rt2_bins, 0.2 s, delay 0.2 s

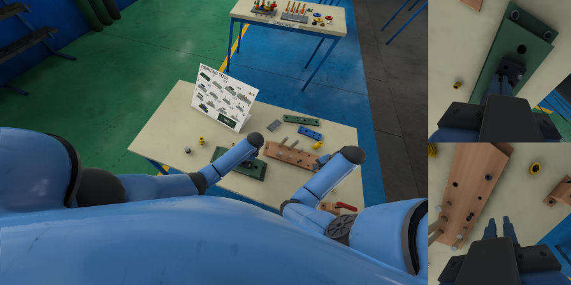R 391 -478 103, 0 -1 -100, -87 -49 0, 18. L 422 -117 58, 0 0 -100, -100 -6 0, 7. Base. Camera 90 13 832, 47 8 -88, 16 -99 0

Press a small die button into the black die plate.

0 128 128 128 128 128 128 205 129 129 142 128 128 128 232 128 128 128
